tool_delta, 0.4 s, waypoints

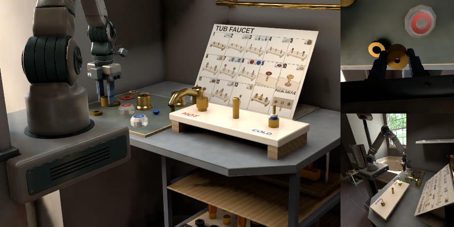R -228 427 1557, 0 100 0, 78 0 -62, 34. Base. Camera 496, -1 30 95, 100 4 0

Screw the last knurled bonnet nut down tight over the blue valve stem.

R514639473500500447466 B500500500
